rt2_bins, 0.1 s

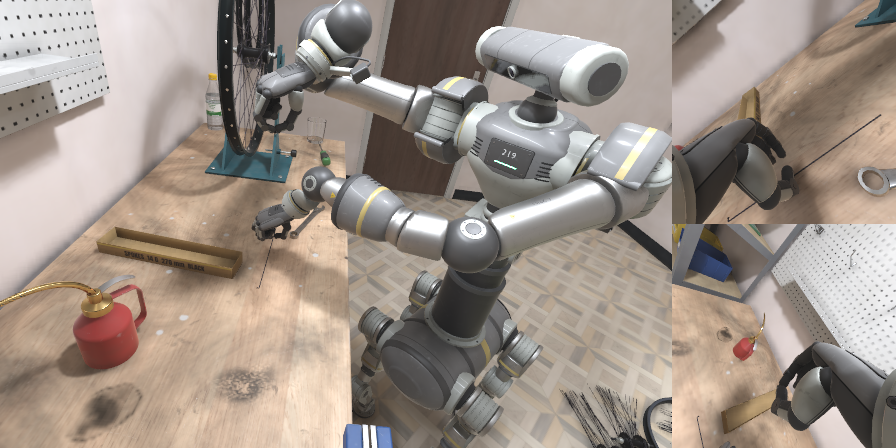R 598 -247 1211, 9 -12 -99, 96 -25 12, 0, tips 15 31 90, 16 43 92, 6 36 58, -8 34 52, -18 33 47. L 527 -334 914, -7 -8 -99, -72 69 -1, 5, tips 14 -27 90, 15 -52 91, 5 -37 62, -8 -34 55, -18 -33 50. Camera 938 215 1413, -64 -55 -54, -71 69 13

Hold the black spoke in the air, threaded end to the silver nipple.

0 128 128 128 128 128 128 255 128 128 128 128 128 128 128 128 128 128 128 128 128 128 128 129 128 126 129 127 126 239 128 128 128 128 128 128 128 128 128 128 128 128 128 128 128
